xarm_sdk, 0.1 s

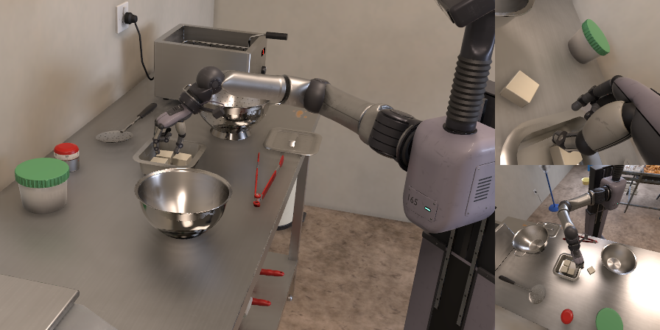R 468 -519 88, 8 -1 -100, 98 -16 8, 21, tips 13 16 105, 13 63 105, 5 36 63, -8 34 55. Camera 1123 830 765, -50 -75 -43, -85 53 6
arm.set_servo_cartesian([468.3, -519.4, 88.1, 175.4, 0.0, 80.9])
arm.set_gripper_position(224)
arm.move_thumb(13.2, 15.9, 104.6)
arm.move_index(12.7, 62.9, 105.5)
arm.move_middle(5.4, 36.5, 62.6)
arm.move_ring(-8.5, 34.2, 55.1)

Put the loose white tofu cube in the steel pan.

arm.set_servo_cartesian([480.0, -502.4, 84.3, 175.4, -0.1, 84.9])
arm.set_gripper_position(358)
arm.move_thumb(13.2, 5.9, 104.6)
arm.move_index(12.7, 72.9, 105.5)
arm.move_middle(5.4, 36.6, 61.9)
arm.move_ring(-8.5, 34.2, 55.3)
